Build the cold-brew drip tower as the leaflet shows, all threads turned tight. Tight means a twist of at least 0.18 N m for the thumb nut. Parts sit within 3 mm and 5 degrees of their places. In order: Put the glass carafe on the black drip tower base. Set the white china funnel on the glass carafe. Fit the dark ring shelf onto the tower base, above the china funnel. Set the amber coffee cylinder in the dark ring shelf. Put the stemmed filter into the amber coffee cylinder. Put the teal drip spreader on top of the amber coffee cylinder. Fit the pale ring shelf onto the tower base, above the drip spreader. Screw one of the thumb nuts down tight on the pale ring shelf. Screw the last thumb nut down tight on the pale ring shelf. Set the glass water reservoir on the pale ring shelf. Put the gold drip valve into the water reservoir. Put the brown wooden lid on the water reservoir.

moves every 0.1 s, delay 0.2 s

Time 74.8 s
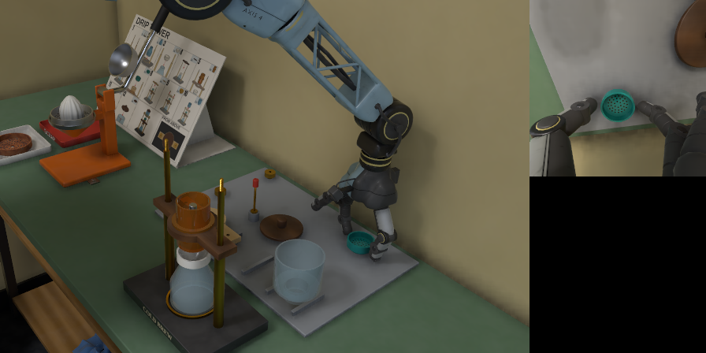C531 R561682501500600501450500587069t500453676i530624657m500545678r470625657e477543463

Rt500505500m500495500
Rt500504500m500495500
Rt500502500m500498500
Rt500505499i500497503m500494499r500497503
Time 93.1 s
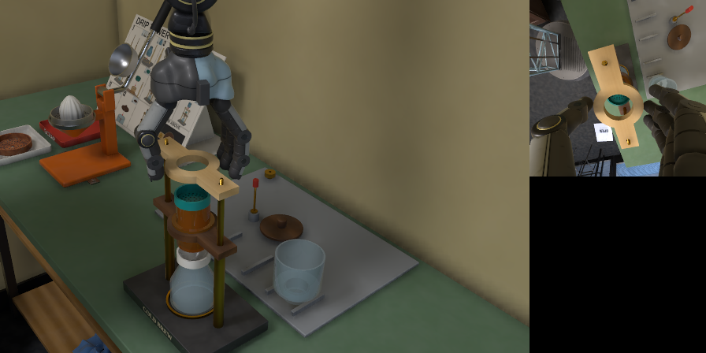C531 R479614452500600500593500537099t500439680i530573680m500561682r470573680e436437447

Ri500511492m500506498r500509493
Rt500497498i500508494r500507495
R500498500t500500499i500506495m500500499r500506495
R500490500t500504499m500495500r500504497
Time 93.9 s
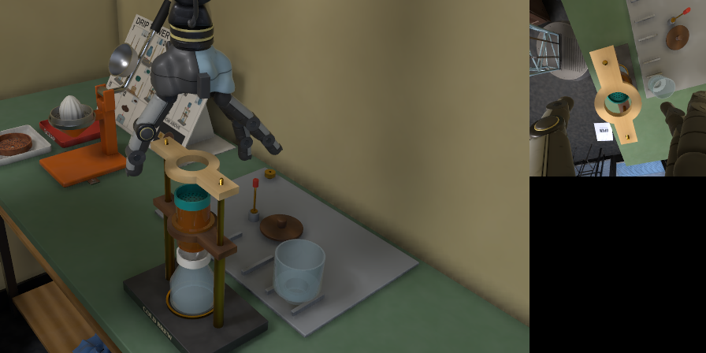C531 R479610452500600500593500537149t500413676i530621660m500585678r470624657e432435447

R502487547500487500500t500507499m500489499
R503503554500485500500t500506500m500489500
R504511555500486500500t500506500m500489500
R503515555500486500500t500507500m500489500
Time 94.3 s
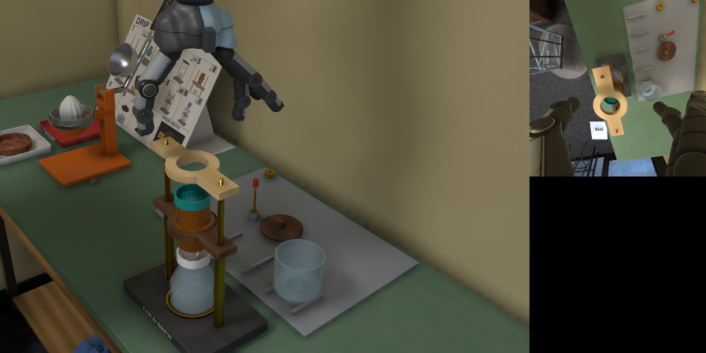C531 R480598464501600500589499545125t500423676i530620661m500571678r470625657e423429451

R503515555500487500500t500508500m500488500
R502515555501487500500t500508499m500488500
R502515555501487500500t500509499m500488500
R502515554501487500500t500509500m500488500
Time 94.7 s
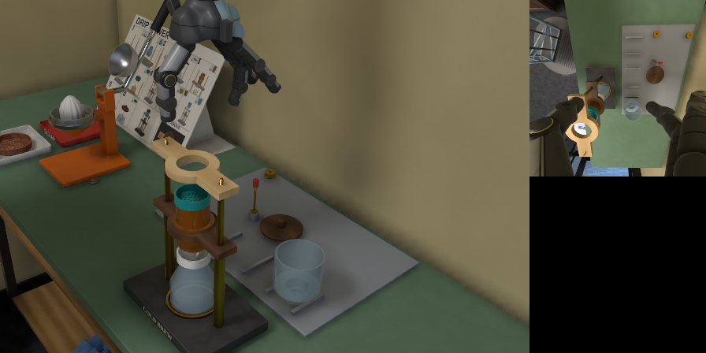C531 R482603488500600499578500562104t500431676i530620661m500558678r470625657e427436463

R503515554501487500500t500509500m500488500
R503515555501487499500t500510500m500488500
R503516554501487499500t500510500m500495500
R502519553501487500500t500510500m500495500
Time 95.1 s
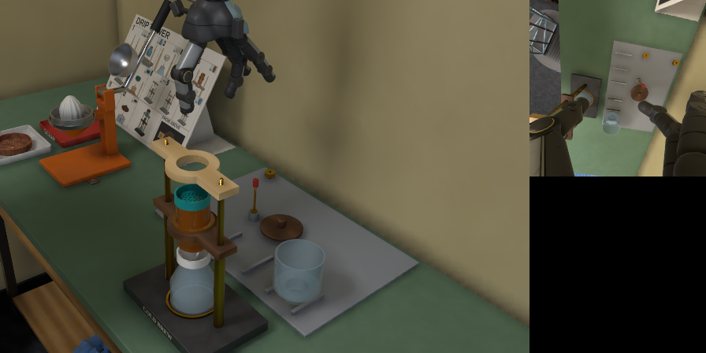C531 R483610511500600500565500576081t500440676i530620661m500544678r470624657e431444475

R503523551500487500500t500510500m500497500
R503532545500488499500t500511500
R502540537501490499500t500512500
R500548526t500502500i500504496m500496500r500499501
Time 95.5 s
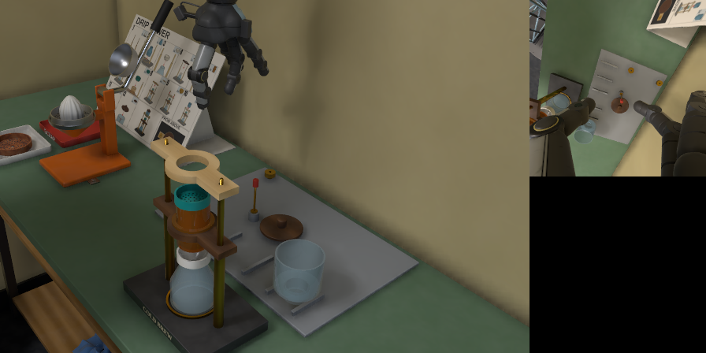C531 R485618533500600499549501587063t500450676i530620661m500537678r470624657e434456487

R501552516t500504499i500502498m500490498r500495504
R501556507501500500500t500502500i500505496m500501500r500501500e512543521
R500556502t500502500m500501500r500501499e512542517
R500555499t500503500i500505496m500505501
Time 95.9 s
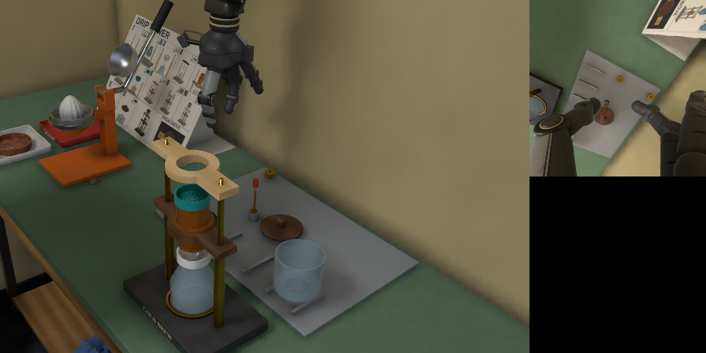C531 R486637546500600499541501591051t500458676i530619662m500533678r470623658e440473498

R500551497i500504496
R501541498t500502500i500502498
R500529499
R500517499m500501500
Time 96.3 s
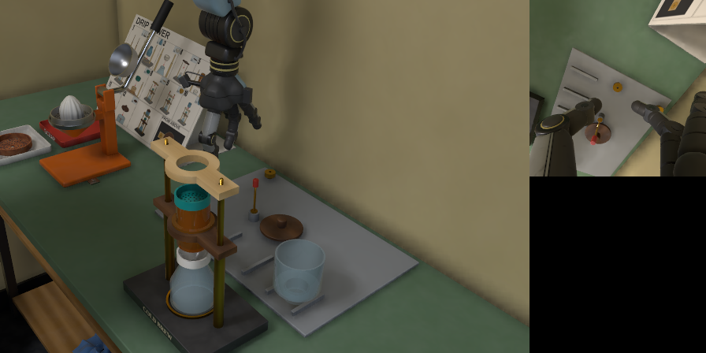C531 R486660546499600500541501591050t500461676i530623658m500534678r470624657e445491504

R500510498
R501504499
R500503500
R500501500
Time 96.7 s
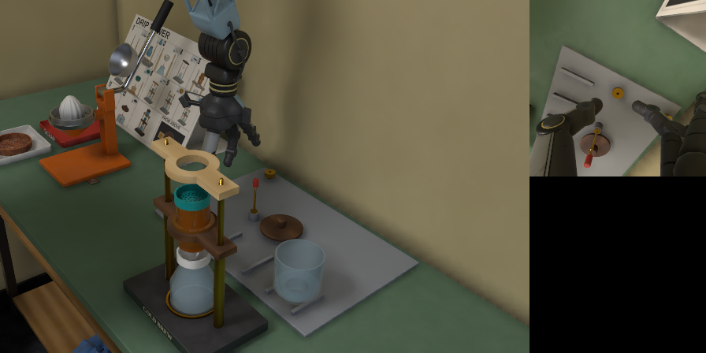C531 R486669546500600500541500591050t500462676i530624657m500535678r470624657e447499506

hold
hold
hold
R500506500t500501500m500498500
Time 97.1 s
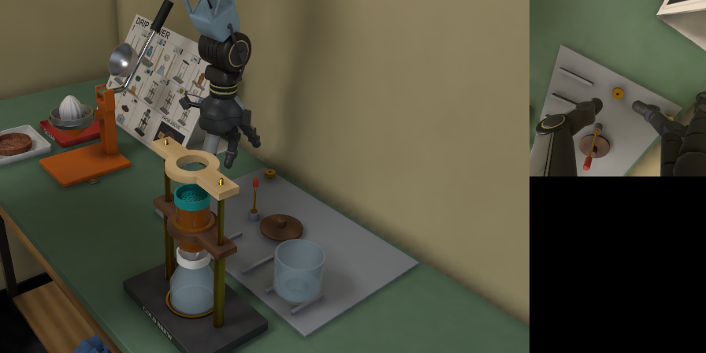C531 R486669546500600500541500591050t500462676i530624657m500535678r470624657e447499506

R500513500t500505500m500495500
R500520499
R500522499m500496500
R499520499i500499501m500497500
R500516500t500505499i500495504m500491498r500496504
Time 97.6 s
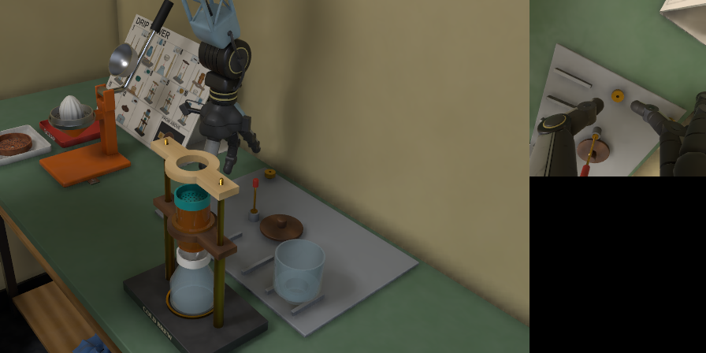C531 R486674546500600500541500591044t500465676i530624657m500532678r470624657e448503506

R500513500t500501500i500500499m500499500r500501500
R500510500i500501499m500502500
R500505500m500504501
hold
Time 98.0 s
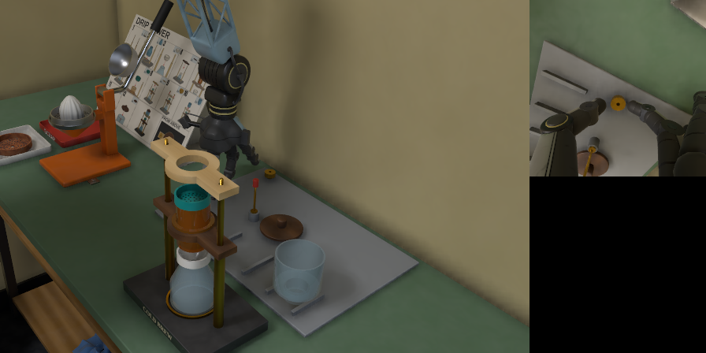C531 R486682546500600500541500591034t500468675i530621660m500526677r470623658e449510507

Rr500502498
hold
Rt500501500m500499500
Rt500505500m500495500r500502498
Rt500508500
Rt500504500m500495500
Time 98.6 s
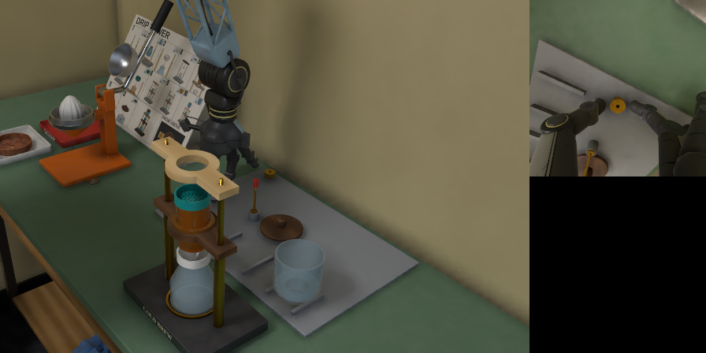C531 R486683546500600500541500591038t500468676i530624657m500530678r470623659e449511508

Rt500504500m500495500
Rt500504500m500495500
Rt500501500m500498500r500502498
Rt500504499i500496503m500494498r500500499
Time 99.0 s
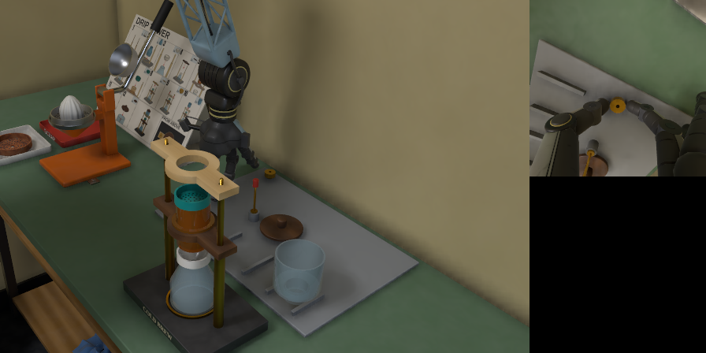C531 R486683546500600500541500591027t500474675i530624657m500524678r470622659e449511508

Rt500507498i500493506m500489496r500496503
Rt500508497i500493506m500488495r500493505
R500498500t500509497i500492506m500488496r500493505
R500491500i500492506r500496503
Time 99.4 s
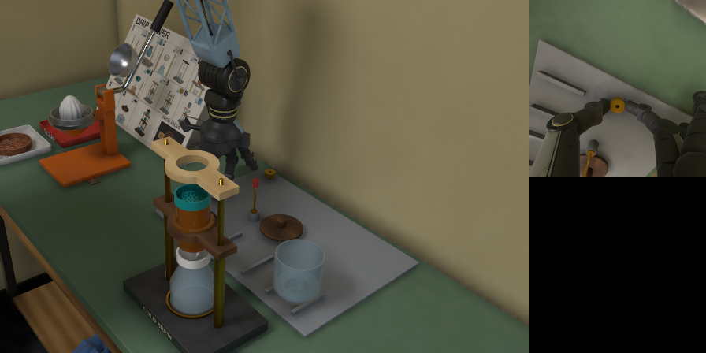C531 R486683546500600500541500591021t500476675i530620661m500521677r470616664e449511508

R500481499t500508498i500492506r500499501
R500467497i500492505r500501499
R501455494i500492505r500501499
R501449488500498500500i500492505
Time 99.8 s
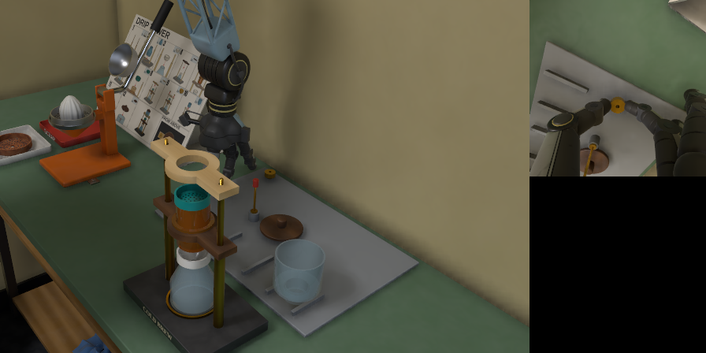C531 R486678546500600500541500591021t500477675i530611667m500521677r470608670e448508507

R501449481500494500500i500492505r500497502
R502453473499486500500i500492504r500495503
R503457466499479501500
R503461461499476501500
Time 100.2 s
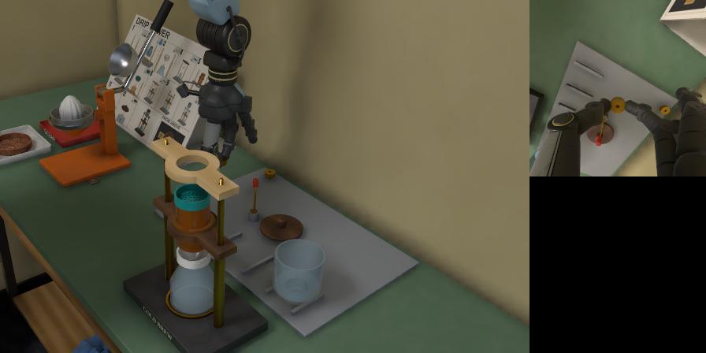C531 R486657540501600501535499594021t500477675i530602673m500521677r470607671e447489501

R504465456500475501500i500497501r500498501
R503468454500476501500
R503469454500476501500
R504470454499476500500r500498501
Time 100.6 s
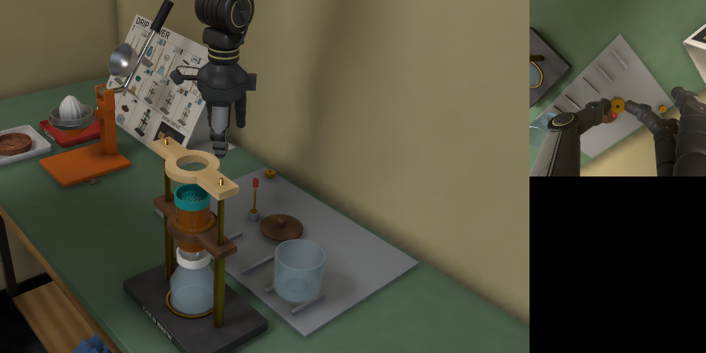C531 R487642523501600501501499600021t500477675i530596676m500521677r470603673e449472485

R504470454499477500500
R503469454500477501500
R504469454500477501500
R504469453500477501500r500498501
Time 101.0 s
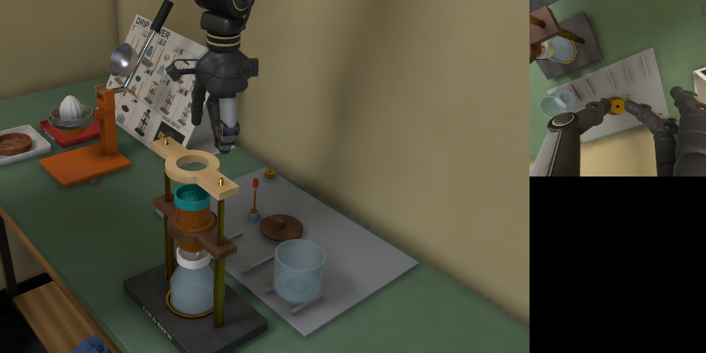C531 R488629504501600500467500595021t500477675i530595676m500521677r470601674e450459466

R504470454500477500500
R504470454500477500500
R504470454499477501500
R504470455499477501500
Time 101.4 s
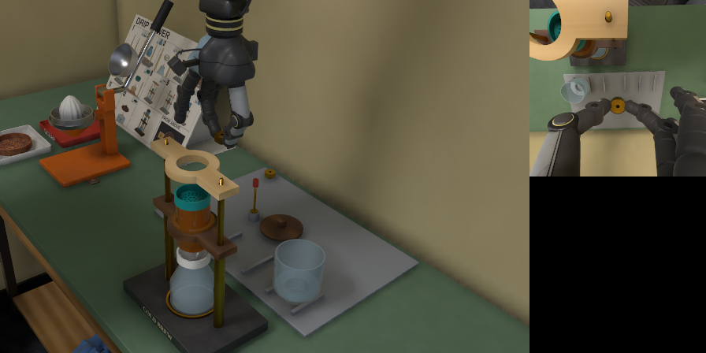C531 R489616485501600501437500578021t500477675i530595676m500521677r470600675e448448444

R503471456500477501500
R503471457500478500500e480482460
R504472457500479500500e478482465
R503473459500479500500e478485464
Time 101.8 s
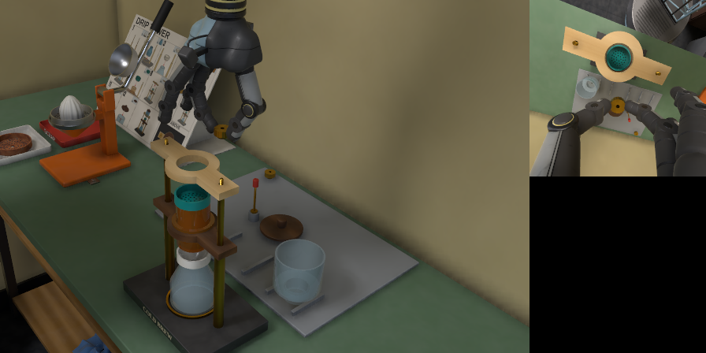C531 R490603466500600500415500553021t500477675i530595676m500521677r470600675e443440423

R503473459500478501500e478488461
R503482459500479501500
R503499462500481500500
R503514473500486500500
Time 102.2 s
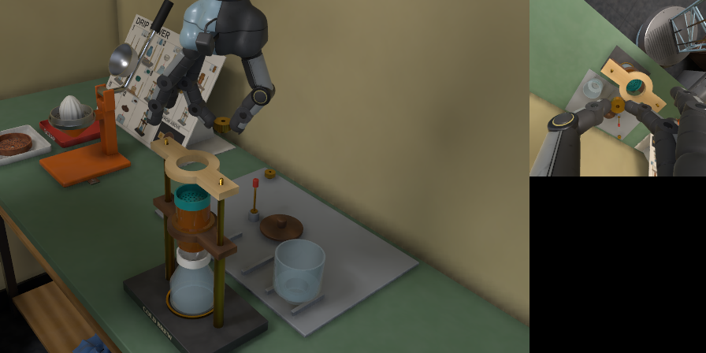C531 R491592448500600500403500524021t500477675i530595676m500521677r470600675e433433408

R502520487
R500518496
R499512500
R499507501
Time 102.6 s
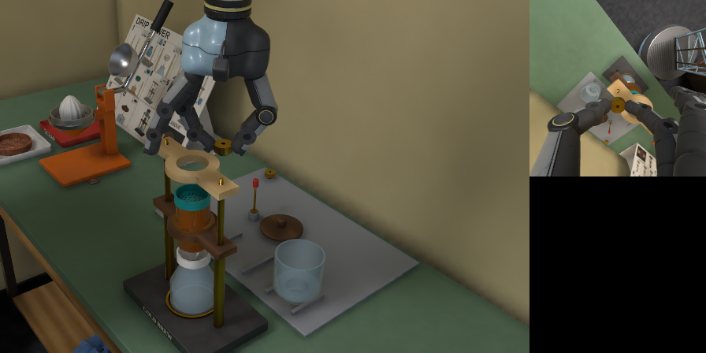C531 R492597438500600501400500508021t500477675i530595676m500521677r470600675e433436398

R500504500
hold
hold
hold
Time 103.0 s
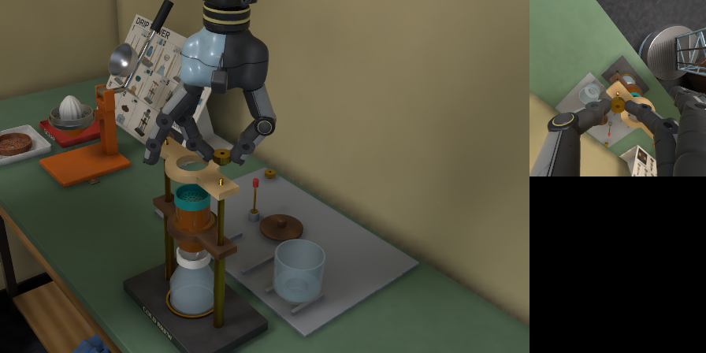C531 R492600438500600500400500508021t500477675i530595676m500521677r470600675e436438399

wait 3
R500501500
R500503499
R500505498
R500505498
R500505499
